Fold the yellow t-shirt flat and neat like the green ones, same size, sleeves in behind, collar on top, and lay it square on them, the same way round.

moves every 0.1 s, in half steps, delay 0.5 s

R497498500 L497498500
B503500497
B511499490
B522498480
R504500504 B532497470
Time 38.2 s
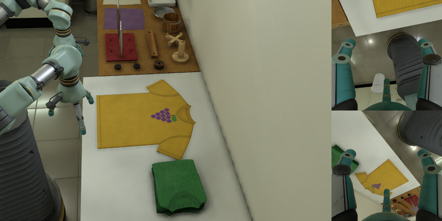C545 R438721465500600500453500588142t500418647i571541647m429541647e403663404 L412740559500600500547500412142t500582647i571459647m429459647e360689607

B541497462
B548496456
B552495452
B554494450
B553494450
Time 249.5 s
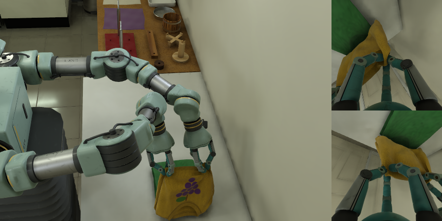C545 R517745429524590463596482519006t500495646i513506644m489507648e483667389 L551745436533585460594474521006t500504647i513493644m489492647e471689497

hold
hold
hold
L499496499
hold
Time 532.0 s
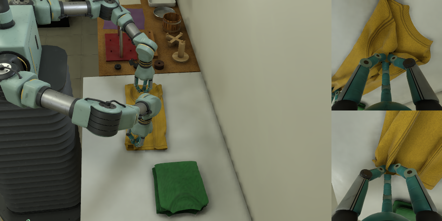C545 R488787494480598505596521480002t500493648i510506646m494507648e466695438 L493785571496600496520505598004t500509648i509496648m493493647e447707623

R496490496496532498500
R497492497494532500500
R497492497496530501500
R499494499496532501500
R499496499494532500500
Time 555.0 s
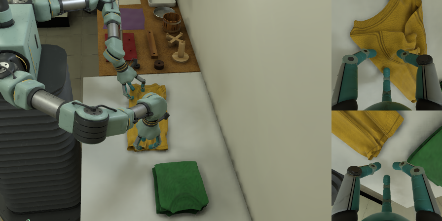C545 R498772479489599508524511403032t500476646i521512647m479512647e459688426 L483786571538592500592462502048t500532646i528484646m473484646e442699631

L528470477498498515500
L532474476498498515500
L535476473497498514500
L534480472497498514500
L532484473497498514500
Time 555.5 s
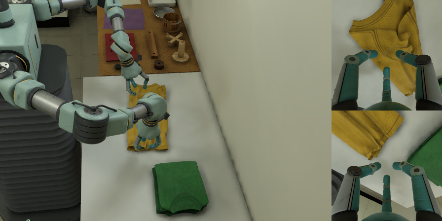C545 R498772479489599508524511403032t500476646i521512647m479512647e459688426 L487778568528596499596472504049t500532647i528484647m472484647e445693628

L531488474497500511500
L526492478497500508500
L516494485498500504500
hold
hold
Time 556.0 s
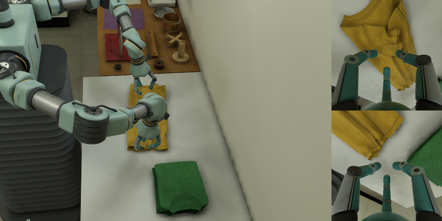C545 R498772478489599508524511403032t500476646i521512647m479512647e459688426 L494773562516599497599484506049t500532647i528483647m472484647e449692619

hold
hold
hold
B499497503
B497488511
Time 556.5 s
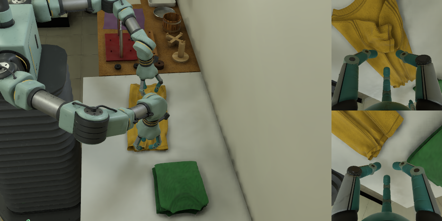C545 R498772478489599508524511403032t500476646i521512647m479512647e459688426 L499772558511599495599490506049t500532647i528483647m472484647e451692614

B495476524
B493463536
B491452546
B489444553
B489440557
L499498501 B489440558
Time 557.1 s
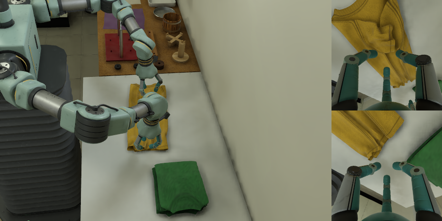C545 R499772479489599507527510404032t500476646i521512647m479512647e462688424 L498772559511599495599489510049t500532647i528483647m472484647e448692612

B490443555
B491450549
B492459540
B494470530
B497483517
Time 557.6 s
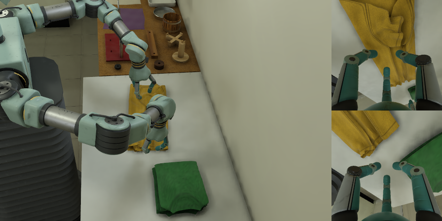C545 R506772475487599506544511411032t500476646i521512647m479512647e480688416 L490772553512599498595489528049t500532647i528483647m472484647e431692598

hold
hold
hold
hold
hold
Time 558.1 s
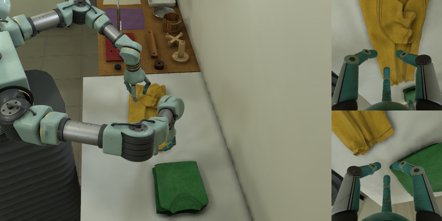C545 R512772475487599504555511417032t500476646i521512647m479512647e493688413 L486772550512599500591489540049t500532647i528483647m472484647e421692588

hold
hold
hold
hold
hold
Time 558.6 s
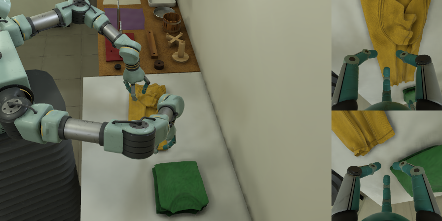C545 R512772476487599504555510417032t500476646i521512647m479512647e493688412 L486772551512599499591489540049t500532647i528483647m472484647e421692587

hold
hold
R501496507500498500500t500493500i506503500m494503500 L495496477500498500500t500497499i497502499m503502499
R505496514501496499500 L492496456500494500500t500494498i493505498m508504498
R509498522500494497500i505503500 L489494432500490500500t500498499i498502499m503501499
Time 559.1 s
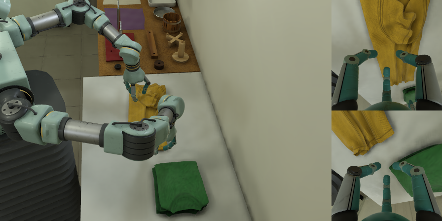C545 R512772476487599504555511417032t500476646i521512647m479512647e493688412 L486772551512599499591489540049t500532647i528483647m472484647e421692587

R509500522500494497500 L488496424500488500500t500502501i501499501m499499501
R510500526500492497500 L487496415500488500500
R510500526502492496500 L487498412501486499500
R510500529502492496500 L487498409501486499500m499500500
R510502529502492496500 L488500410500484500500i501500500
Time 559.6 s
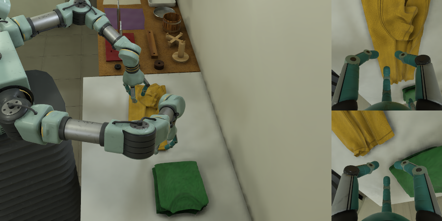C545 R513772477487599504557511418044t500470646i526515647m474515647e494688414 L485772545512599500590490543039t500528645i524487645m477486645e424692585

R510504529502490496500 L490504412500484500500
R510506529502490496500 L489506415500484500500
R509506527502490496500 L491508419499484499500
R506508524500492494500 L492508423499484499500
R505510523500490494500 L494512432500484500500
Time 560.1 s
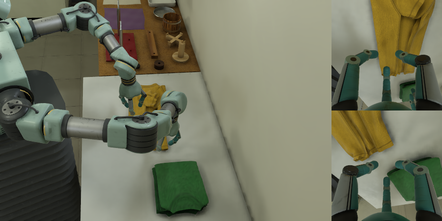C545 R516773483489599504562510422045t500469646i527515647m473515647e495689421 L483772525512599502585489552046t500531647i526485647m474485647e431692574

R503512521502490496500 L494512437501484499500
R502512520500490497500 L497514446501484499500
R501510518500492497500 L495516453500486500500
R499510517500492497500 L497516462500486500500
R498510513502494496500 L497516467500488500500
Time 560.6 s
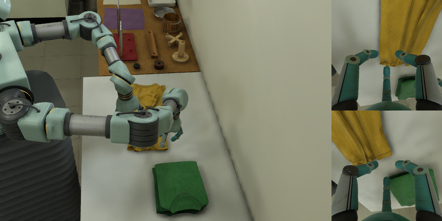C545 R519776489492600504568508427045t500469646i527515647m473515647e495691427 L482774506512599503577489562046t500531647i527485647m473485646e437695561

R497510511502494496500 L498514474499490499500
R497508508 L498512480499492499500
R495504507 L498506489500494500500
R497500503500498500500
L497498500
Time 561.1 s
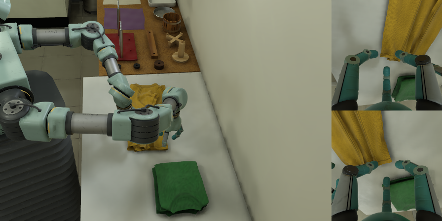C545 R520779493494600504573507432045t500469646i527515647m473515647e496693431 L482778496511599505570488571046t500531647i527485647m473485646e440699551

hold
hold
R496512501 L497512500
R496526501 L499526499501500499500
R496536501 L499538499503500500500
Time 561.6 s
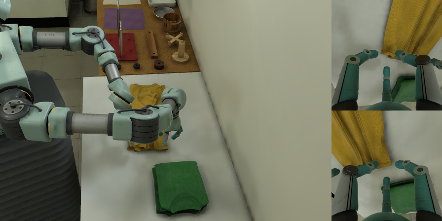C545 R520780494495600504575507434045t500469646i527515647m473515647e496694432 L482780493511599506567488574046t500531647i527485647m473485646e441701548

R496536501501500501500 L501536499
R496530501 L500532500503500503500
R496528501501500501500 L499526499
R494522503501500501500 L499522499504500502500
R494518503 L499518499
R496514501 L499514499
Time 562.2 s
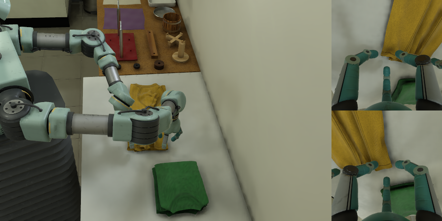C545 R520785494495600504575507434045t500469646i527515647m473515647e496698433 L482785493511599507567488574046t500531647i527485647m473485646e441705546

R497510500 L499510501
R497506500 L499506501
R496502501 L497504503
hold
hold
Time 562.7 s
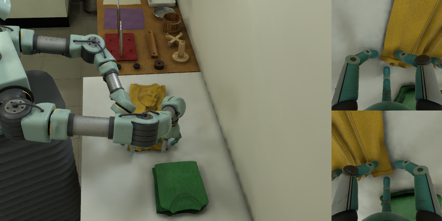C545 R519792495493600505574509434045t500469646i527515647m473515647e495702434 L483792492509599509567487573046t500531647i527485647m473485646e441709543

hold
Rt500503500i496498500m504498500 Lt500495500i497502500m503502500
Rt500504500i495497500 Li496502500m504502500
R496498501t500504500m504498500 Lt500495500m504502500
Rt500504500i495497500m504497500 Lt500495500i496502500m504502500
Rt500504500i495497500m504497500 L499498501t500495500m504502500
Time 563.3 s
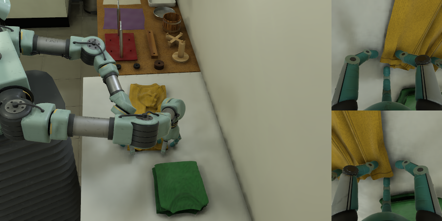C545 R519793495493600505574509434045t500469646i527515647m473515647e495703434 L483793493509599509567487573046t500531647i526485646m473485646e441709542

Rt500504500i495497500m504497500 Lt500495500i497502500m504502500
Rt500504500i495497500m505498500 Lt500494499i497502500m504502500
Rt500505500i495497500m505498500 Lt500494499i497502500m504502500
Rt500505500i495497500m505498500 Lt500495500i497502500m504502500
Rt500505500i495497500m505497500 Lt500496500i497502500m504503500
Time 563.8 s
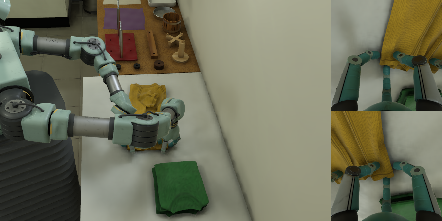C545 R519793495493600505574509434032t500475646i520512647m479512647e495703435 L483793493509599509567487573033t500523647i522487646m479488646e441709542

Rt500505500i495497500m505497500 Lt500496500i496502500m504503500
Rt500505500i495497500m505497500 Lt500495500m504503500
Rt500506500i494497500m505497500 Lt500495500i496502500m504503500
Rt500506499i494496499m506497499 Lt500495500i496502500m505503500
Rt500507499i494496499m506496499 Lt500494499i496502500m505503499
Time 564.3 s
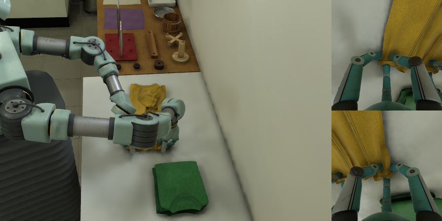C545 R519793495493600505574509434018t500481647i513508647m486508647e495703435 L483793493509599509567487573021t500516647i518490646m484491647e441710542

Rt500502499i493496499m506496499 Lt500494499i496502500m506503499
Rt500501499i497498498m507496499 Lt500494499i496503500m506503499
Rt500506497i492495495m507496496 Lt500494500i496503500m505503500
Rt500513494i484491490m515492490 Lt500499499i495503499m506504499
Rt500519491i477488484m521488484 Li494504499m503502498
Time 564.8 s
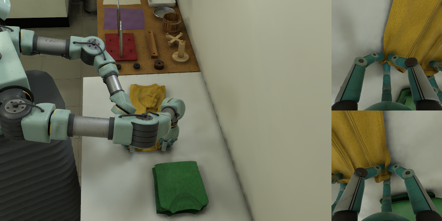C545 R519793495493600506574509434007t500486648i508505648m491506648e495703434 L483793493509599509567487573010t500511647i513493647m489494647e441709542

Rt500520490i475487482m523487483 Li493504499
Li493504499
Lt500494497i493504496m508504496
Lt500488494i486508490m516508491
Lt500482490i479512484m523512485
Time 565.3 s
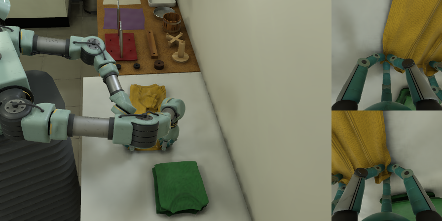C545 R519793495493600505574509434004t500487647i508504648m492504648e495703434 L483793493509599509567487573005t500510648i510494648m491495648e441709542

Lt500481490i478513484m524513484
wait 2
R497500503 L499500501i478513484
L500500503
R494500503
L498500504
R494500503 L498500504
L500500506
R494500503
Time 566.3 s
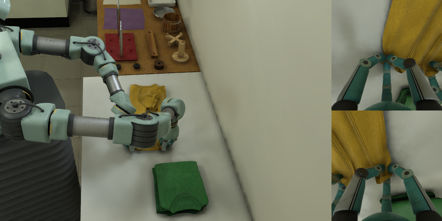C545 R519793495493600505574509434004t500488647i508504648m493505648e495703435 L483793493509599509567487573003t500509647i508495648m492496647e441709542

R494500503 L501500504
R493500504 L501500504
hold
hold
L498500504
hold
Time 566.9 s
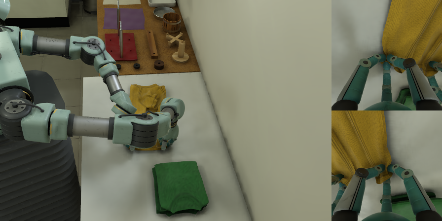C545 R518793495493600505574509434004t500488647i508504648m493505648e495703435 L483793493509599509567487573003t500509647i508495648m492496647e441709543

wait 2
R497492503 L498494504
R497486503 L498486504497500500500
R497478506497500500500 L498478504
R498472504496500498500 L496472504496500498500
R497468506496500498500 L493468504496500498500
R498466504496500498500 L493468507496500498500
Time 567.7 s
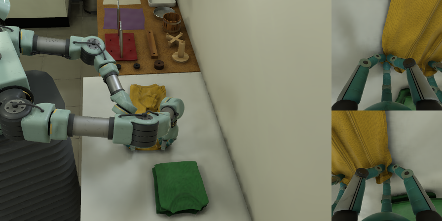C545 R518793496493600505574509434004t500488647i508504648m493504648e495702435 L484793493509599509567487573003t500509647i508495648m492496647e441709543

R498468507496500498500 L494470508494500500500
R500468508494500500500 L495470510
R500472508 L494472511496500501500
R498474510496500498500 L492474512497500500500
R498478510496500498500 L491478511496500498500
